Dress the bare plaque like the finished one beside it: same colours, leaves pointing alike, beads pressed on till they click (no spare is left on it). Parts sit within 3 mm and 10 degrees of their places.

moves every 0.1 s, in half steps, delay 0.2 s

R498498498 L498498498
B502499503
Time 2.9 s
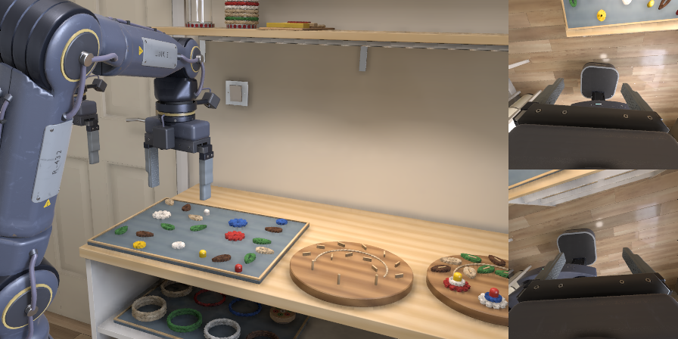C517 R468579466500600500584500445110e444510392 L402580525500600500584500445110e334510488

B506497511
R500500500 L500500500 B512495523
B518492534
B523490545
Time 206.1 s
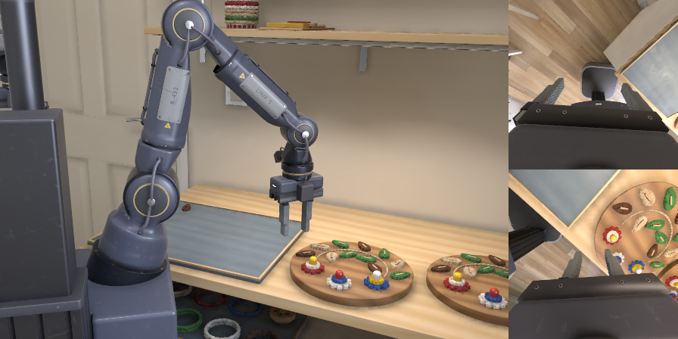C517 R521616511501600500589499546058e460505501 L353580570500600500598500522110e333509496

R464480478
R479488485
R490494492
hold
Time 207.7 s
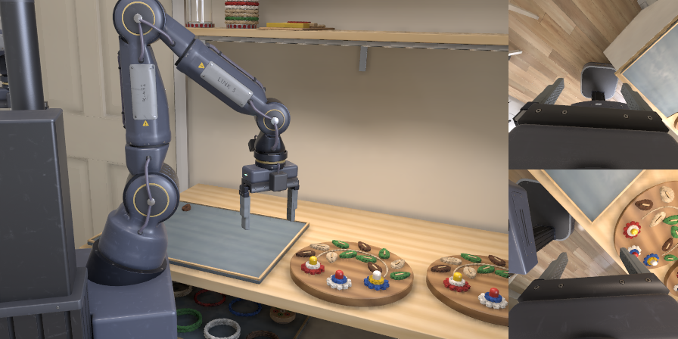C517 R510610505500600500589500546100e447505499 L353580570500600500598500522110e333509496

done
